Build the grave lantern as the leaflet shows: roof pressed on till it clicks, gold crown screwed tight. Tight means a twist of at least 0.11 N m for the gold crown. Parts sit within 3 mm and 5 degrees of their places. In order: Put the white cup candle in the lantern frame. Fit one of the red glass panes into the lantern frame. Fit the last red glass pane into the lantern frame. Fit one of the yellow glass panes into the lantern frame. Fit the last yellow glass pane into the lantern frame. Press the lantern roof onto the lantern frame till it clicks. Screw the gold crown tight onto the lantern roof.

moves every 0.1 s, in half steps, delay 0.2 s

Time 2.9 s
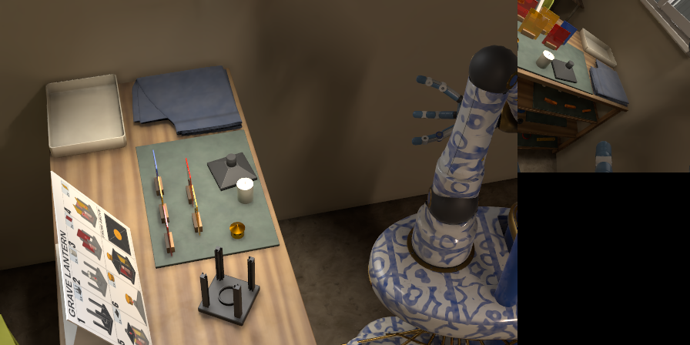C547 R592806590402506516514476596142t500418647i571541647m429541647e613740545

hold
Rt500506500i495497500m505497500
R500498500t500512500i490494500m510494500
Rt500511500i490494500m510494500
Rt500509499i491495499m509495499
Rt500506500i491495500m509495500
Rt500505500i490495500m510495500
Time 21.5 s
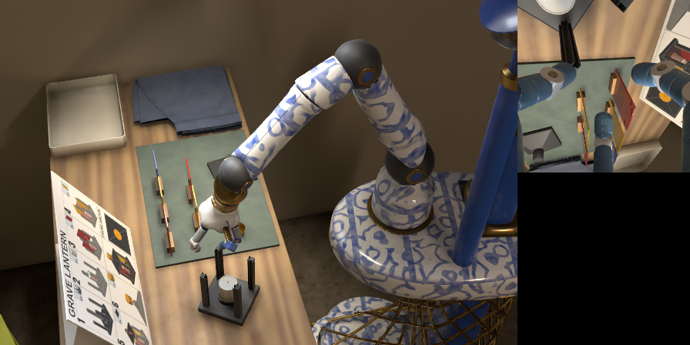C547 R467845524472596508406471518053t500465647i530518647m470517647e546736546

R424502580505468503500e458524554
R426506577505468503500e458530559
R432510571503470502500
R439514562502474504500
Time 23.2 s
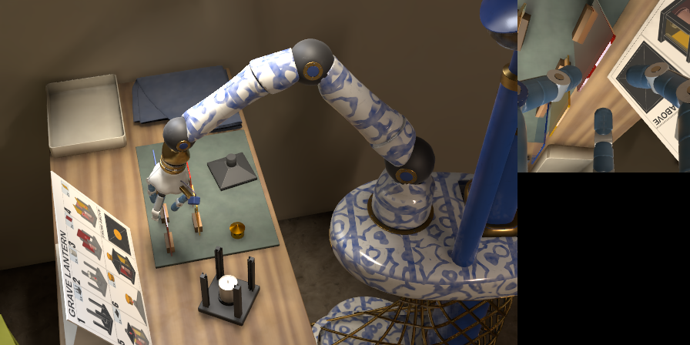C547 R439852552478598500405479478042t500471646i526515647m475514647e525752567

R498526499501502479500t500507498i491495497m509494496
R500530500499500486500t500501500i499499500m502499500
R502530501500500493500t500504499i495497498m506497498
R500524500t500497501i503502502m496503502
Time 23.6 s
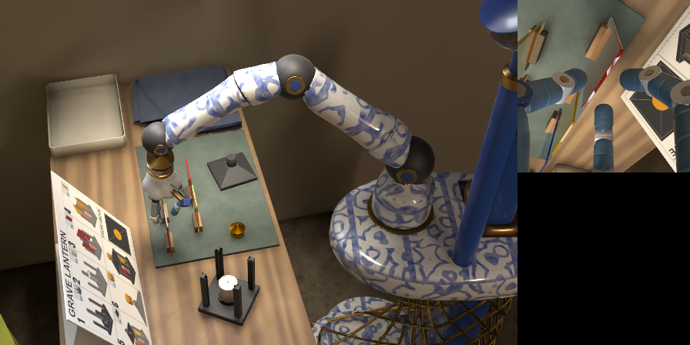C547 R440858552497600499402497479028t500477645i519511645m482510645e517761567

R500514500t500498501m496502501
R500504500500500500500
hold
hold
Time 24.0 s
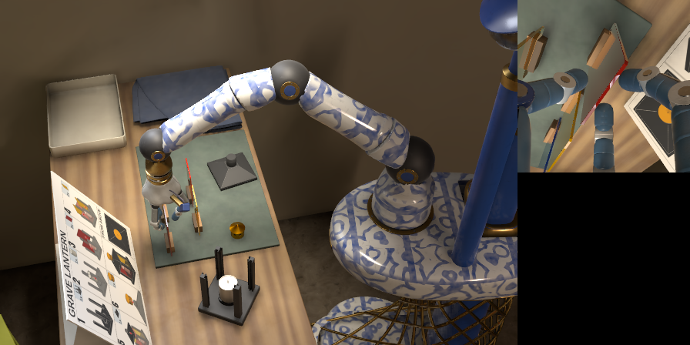C547 R440862552499600499402499479032t500476646i521512646m480512646e514765567

Rt500505500i495497500m503498500
hold
Rt500505500m504498500
Rt500505500i495497500m504498500
Rt500505500i495497500m504498500
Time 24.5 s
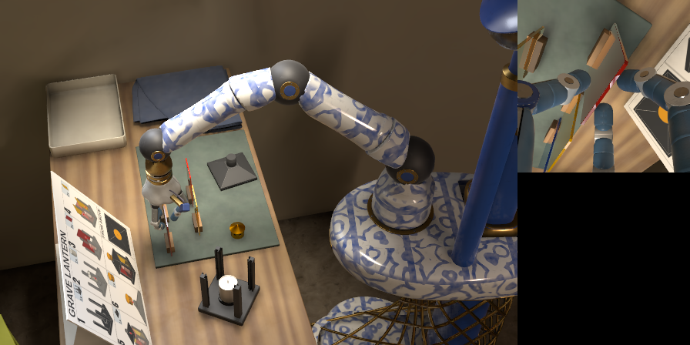C547 R440862552499600499402499479026t500479647i518510647m481511646e514765567

Rt500505500i495497500m504498500
Rt500505500i495497499m504498500
Rt500505500i495497499m504498500
Rt500505500i495497500m504498500
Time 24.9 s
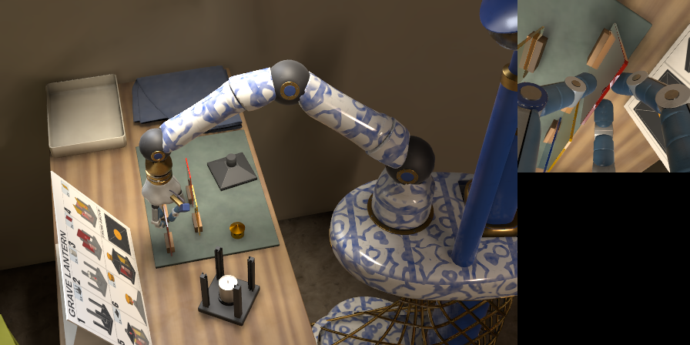C547 R440862552499600499402499479015t500485647i512507647m485509646e514765567

Rt500505500m504498500
Rt500500499i501500500m504498500
Rt500499499m504497500
Rm504497500
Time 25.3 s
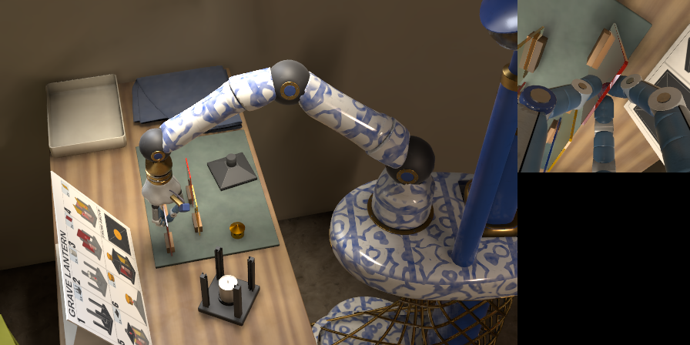C547 R440862552499600499402499479006t500490647i509506647m489507647e514765567

Rm505497500
R500488500m505497500
R500468500t500512494i484491490m515491489
R504446498500502500500t500524485i471483476m527483474
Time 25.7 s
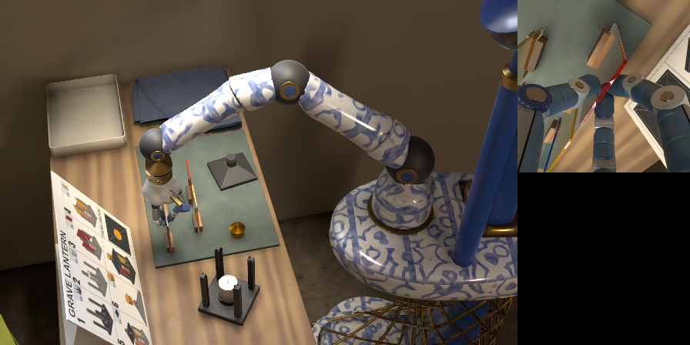C547 R440862552499600499402499479006t500487646i510506647m493505647e514765567

R508430495500506500500t500532476i464479463m534479460
R513416489501510498500t500530478i466481465m534480462
R520406482501516498500i466481466m533480463
R529404475500520500500
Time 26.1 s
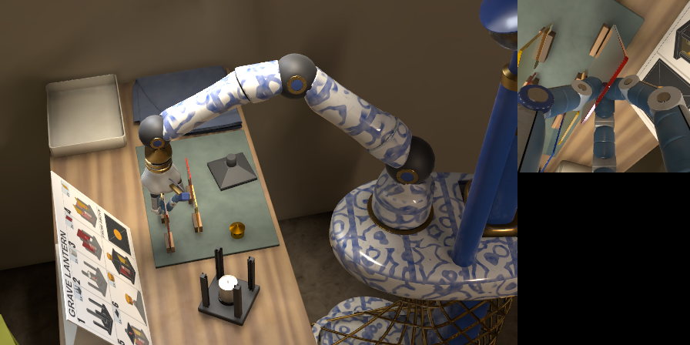C547 R441849551499600499402499481000t500491645i506503644m496503645e517760566

R538410467498522499500
R550426456499524497500
R562446444501526498500
R571466436500524500500
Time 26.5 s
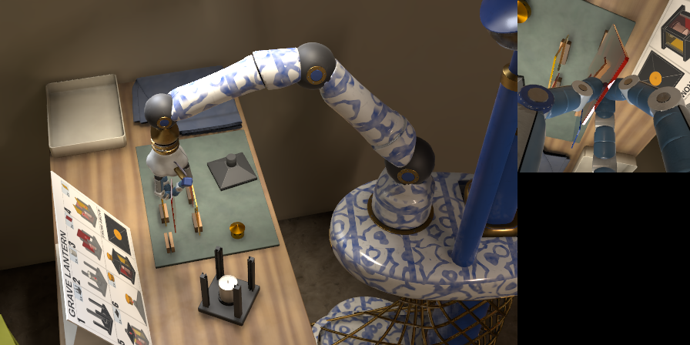C547 R448830545499600499400499496000t500491645i506503644m496503645e526750563

R576484432498522499500
R577496430499522497500
R578500428499520497500
R578500428499520497500
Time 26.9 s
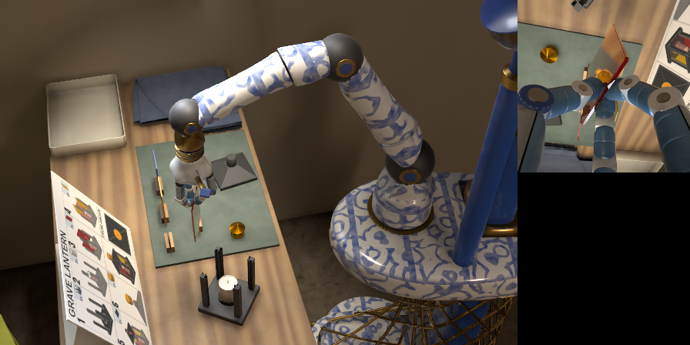C547 R463823531499600500401499514000t500491645i506503644m496503645e538740557

R577500430498520499500
R573500434498520499500
R567500440499518497500
R550506456499514497500
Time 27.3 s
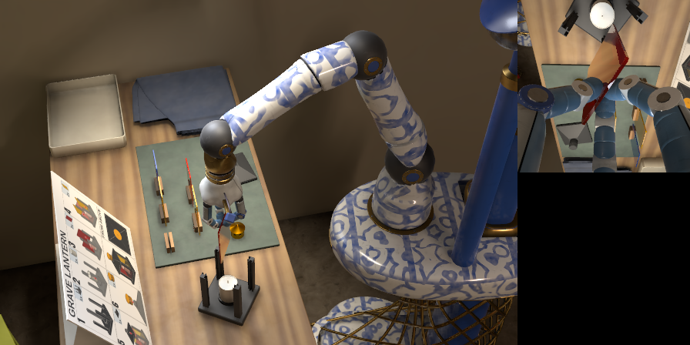C547 R480824516500600500404500529000t500491645i506503644m496503645e549735551

R528516473498508499500
R512518488
R505510496
hold
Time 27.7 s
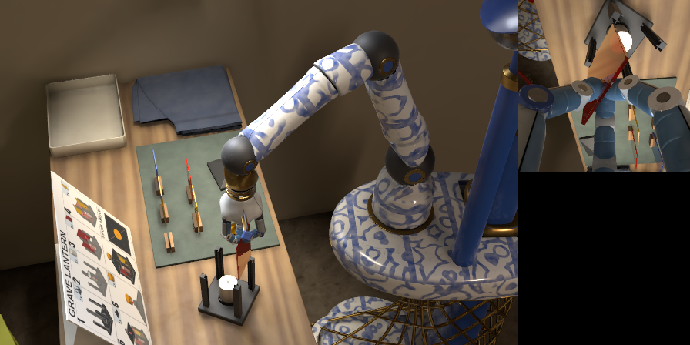C547 R490826508501600500407500537000t500491645i506503644m496503645e554733548

hold
hold
R499502502499500502500
R499506502496498502500
R502508501495496504500
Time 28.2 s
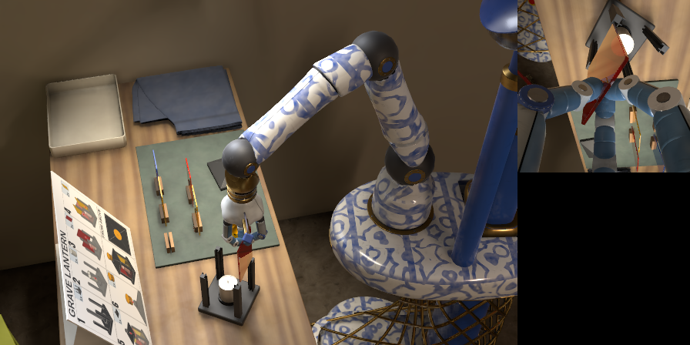C547 R490827507501600500407501537000t500491645i506503644m496503645e554733548

R500508500496498502500
R500508500
R500510500
R500510500
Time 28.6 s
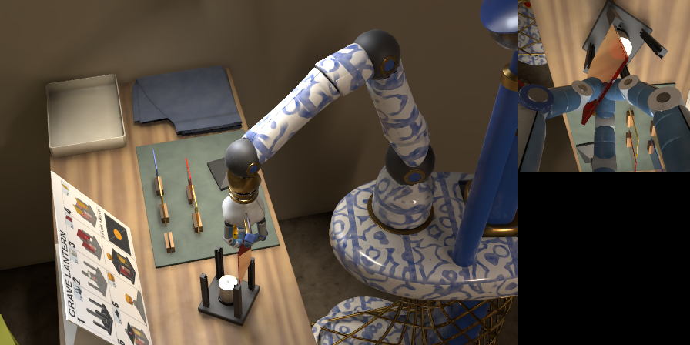C547 R490828507499600497407500536000t500491645i506503644m496503645e555733549

R500510500
R500508500
hold
R500498500
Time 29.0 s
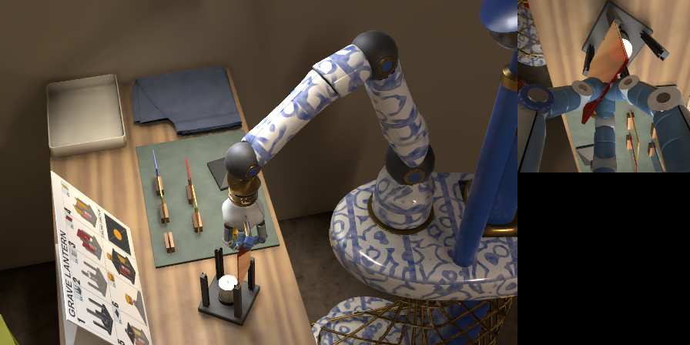C547 R490830507499600497407500536000t500491645i506503644m496503645e554733549

hold
R500500500
hold
hold
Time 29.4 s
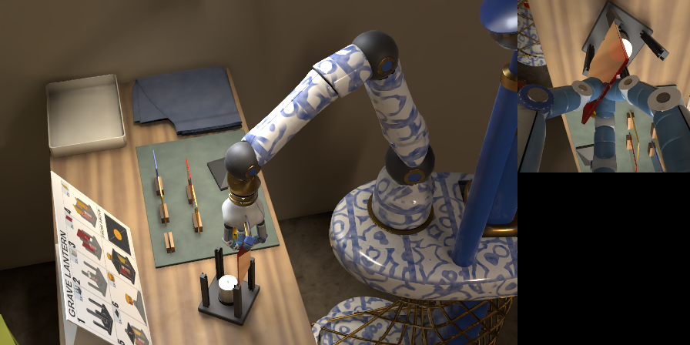C547 R490830507499600497407500536000t500491645i506503644m496503645e554733549

hold
R500494500
R500490500
R501488503505504499500
R499490506510506499500
R498494503
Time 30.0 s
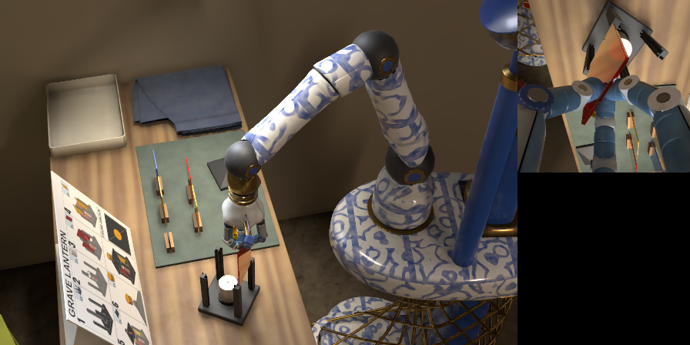C547 R490829507499600497407500536000t500491645i506503644m496503645e555733549

hold
hold
hold
hold
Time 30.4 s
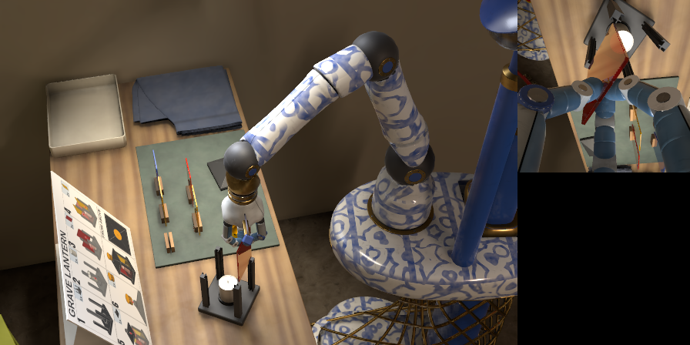C547 R490828508499600501408499538000t500491645i506503644m496503645e554733548

R501500498
hold
hold
R502500501
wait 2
R500500500497502501500
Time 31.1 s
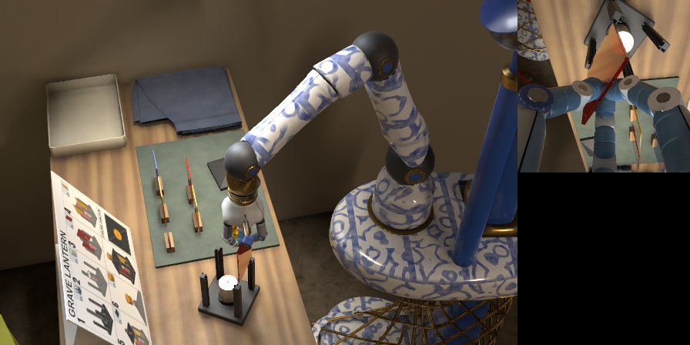C547 R490828508499600501408499538000t500491645i506503644m496503645e554733548

R499502502495502501500
R501504503
R502506501497500501500
R500508500
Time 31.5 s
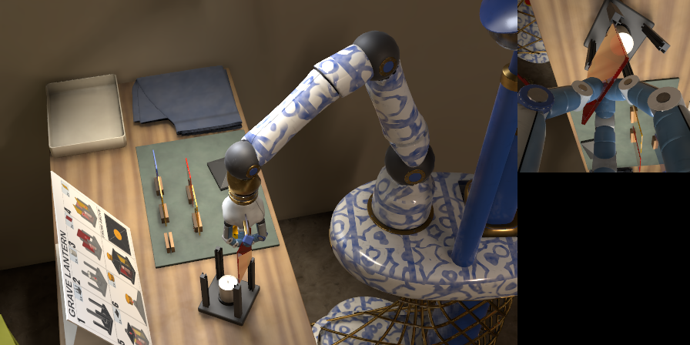C547 R490829508499600499408499539000t500491645i506503644m496503645e555733548

R500510500
R500510500
R500510500
hold
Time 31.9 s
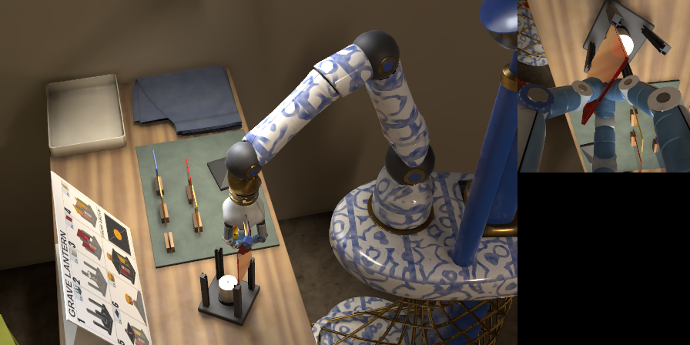C547 R490830508499600498408499539000t500491645i506503644m496503645e554733548

hold
hold
R500516500t500524484i471483474m529482471
R501538498t500519489i477486482m523485480
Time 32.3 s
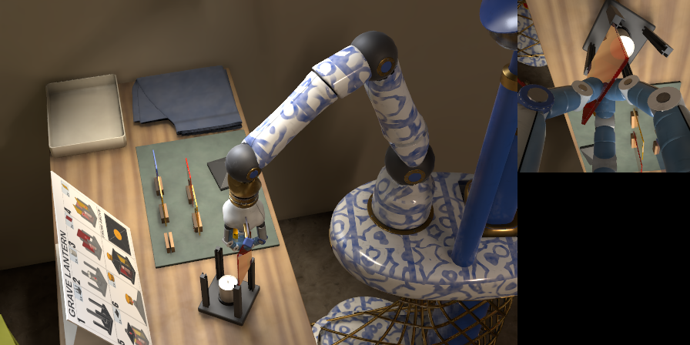C547 R490832508499600498408499539000t500491645i506503644m496503645e554733548

R501556498t500515492i481489487m519488485
R502566501t500513493i484491489m516490487
R502572501t500511494i486492491m514491489
R503572499t500510495i488493492m512492491
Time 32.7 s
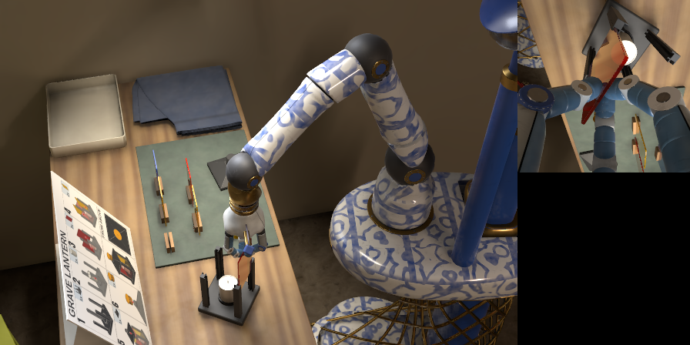C547 R490839508499600498408499539000t500490645i506503644m496503645e550734548

R503560499t500509496i489493493m511492492
R503548499t500508496i490494494m511492492
R503534499498498499500m510493493
R503522499t500507496i491494494
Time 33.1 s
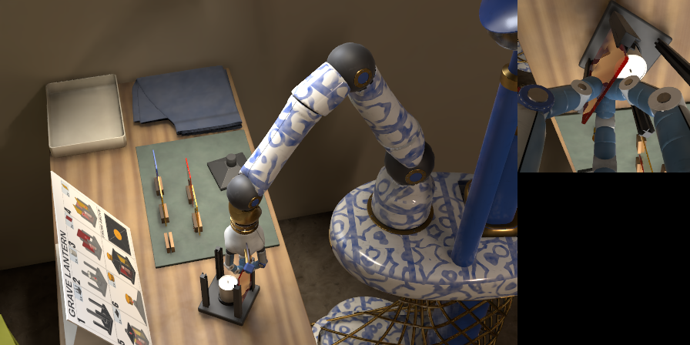C547 R490854508499600499408499539000t500490645i506504645m496504646e542738546

R503510499m509493493
Ri491494495
R503502499m509493494
Rt500506497i492494495
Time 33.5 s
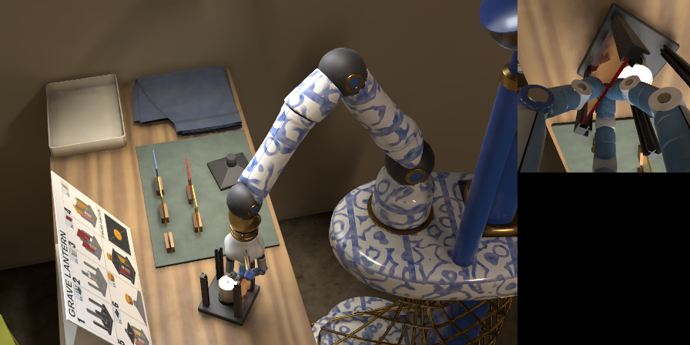C547 R490859508499600498408500539000t500490645i506505645m495505646e539740545

Rt500505498i494495497m507495496
R503500499t500502500i498498499m502498499
Rt500499500i501500500m499500500
R503498499t500499500i501500500m499500500
R503494499t500498499i502500499m498500499
R503474499t500497499i502500499m498500499
R502450501502500501500t500494500i506502500m493503499
R499426506502494504500t500492501i510504501m488504500
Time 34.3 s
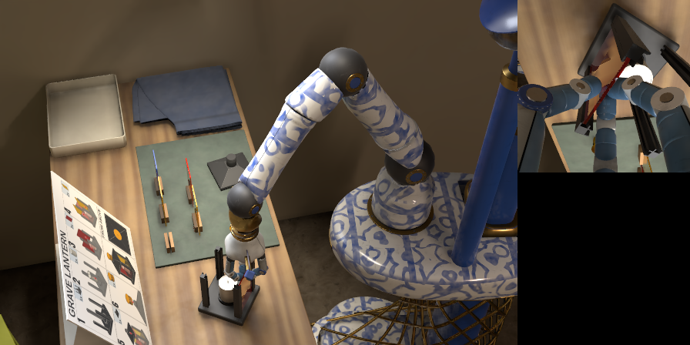C547 R490859508499600498408500539005t500489646i508507646m493507646e540740545

R492414516504488505500i511504501m487505500
R478436548508484507500t500496501i506503501m493502501
R464470579508480507500i502501501
R457492595508480507500m501499501
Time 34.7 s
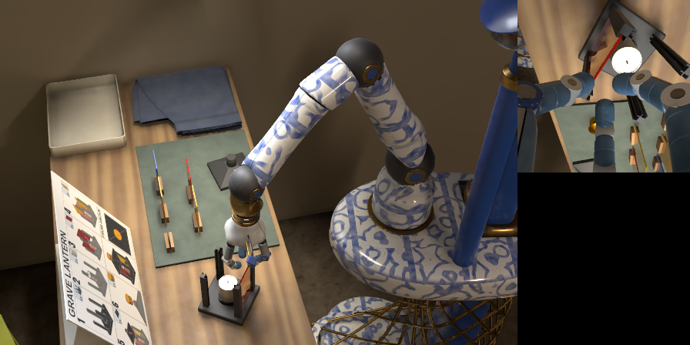C547 R490845510497600499406497534022t500481646i516510646m484510646e549735547

R456498600508482507500t500499500
R457500598509482508500
R457502598509480508500
R457506595506480509500
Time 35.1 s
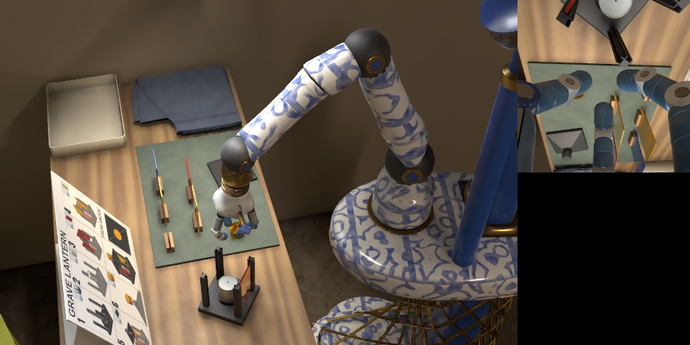C547 R481841528491600503403490520026t500480646i518511647m482511647e551734552

R458506596506482509500
R457508598508482510500
R457510595508482510500e482512538
R458512596508482507500
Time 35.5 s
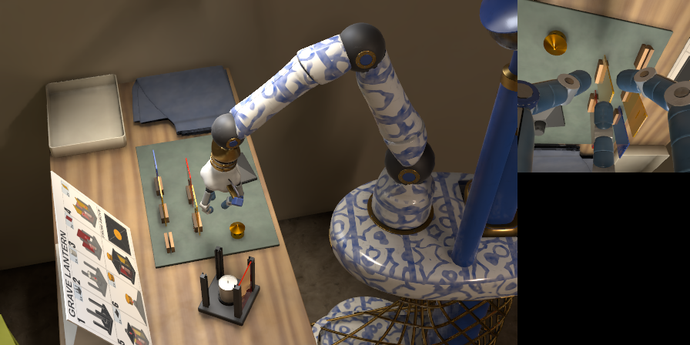C547 R471842550484599506401484505026t500479646i518511647m482510647e549735558

R457510598508480507500
R457510595508480510500
R459510595508482510500
R462510587506484509500
